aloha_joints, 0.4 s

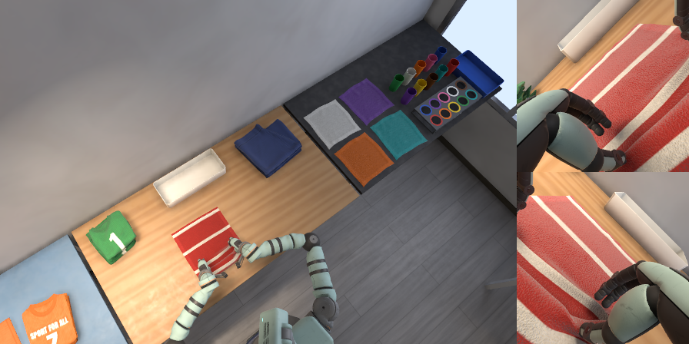R joints 94 55 -59 105 83 -95 101, 635 -91 823, 1 10 -99, 100 2 1, 30, tips 13 17 104, 18 60 105, 3 61 105. L joints 98 53 -63 102 84 -91 97, 641 73 825, 0 -10 -100, -100 8 -1, 30, tips 13 -18 105, 18 -61 106, 3 -61 105. Torso joints 80. Base. Camera 329 121 2662, 28 -28 -92, -62 -79 5
[1.714, 0.929, -1.098, 1.784, 1.458, -1.587, 1.692, 0.37, 0.013, -0.018, 0.105, 0.018, -0.061, 0.106, 0.003, -0.061, 0.105, 1.647, 0.955, -1.027, 1.835, 1.448, -1.662, 1.754, 0.38, 0.013, 0.017, 0.104, 0.018, 0.060, 0.105, 0.003, 0.061, 0.105, 0.080, 0.000, 0.000, 0.000]

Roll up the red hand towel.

[1.699, 0.968, -1.093, 1.915, 1.326, -1.602, 1.812, 0.37, 0.013, -0.018, 0.104, 0.018, -0.061, 0.106, 0.003, -0.061, 0.105, 1.635, 0.988, -1.025, 1.952, 1.335, -1.682, 1.855, 0.38, 0.013, 0.017, 0.104, 0.018, 0.061, 0.105, 0.003, 0.061, 0.105, 0.080, 0.000, 0.000, 0.000]
